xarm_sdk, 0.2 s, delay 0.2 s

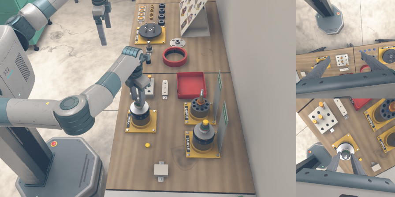R 638 -13 172, 0 0 -100, 73 -68 0, 42. L 475 264 338, 0 0 -100, 0 100 0, 128. Base. Camera 783 -798 1094, -8 65 -76, 100 5 -6
right.set_servo_cartesian([637.6, -13.5, 171.7, 180.0, 0.1, 47.2])
right.set_gripper_position(280)
left.set_servo_cartesian([475.5, 263.7, 337.8, 180.0, -0.1, -179.9])
left.set_gripper_position(850)
base.move(0.0, 0.0, 0.0)

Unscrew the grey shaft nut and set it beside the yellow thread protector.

right.set_servo_cartesian([637.7, -13.9, 172.1, 179.8, 0.1, -6.2])
left.set_servo_cartesian([475.3, 263.7, 337.9, 179.9, -0.1, -179.9])
base.move(0.0, 0.1, 0.0)
